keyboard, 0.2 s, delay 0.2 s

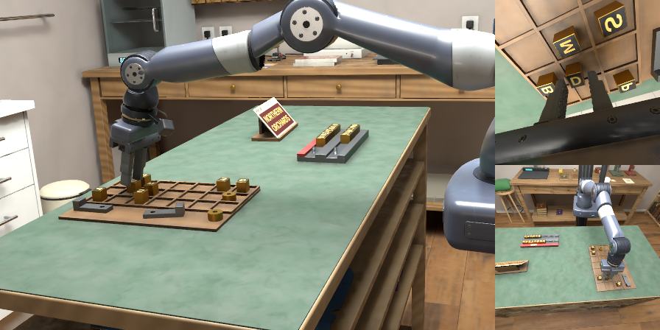R -257 344 1219, -22 97 11, -44 0 -90, 30. Base. Camera 1243, -2 26 96, 100 6 0

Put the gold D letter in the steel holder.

> f1
